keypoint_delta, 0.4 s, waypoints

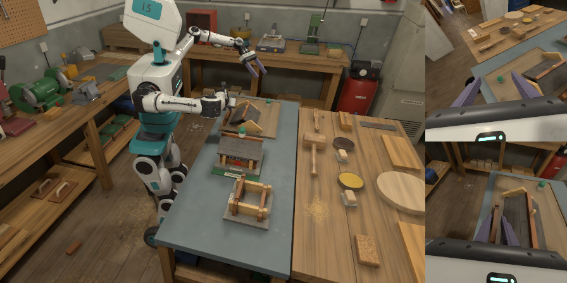R 98 795 1440, 19 69 69, 96 0 -27, 27. L 326 675 1703, 58 62 -52, -67 0 -75, 89. Base. Camera 881, 0 59 81, 100 -1 0

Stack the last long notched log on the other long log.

R503545510 L500500500
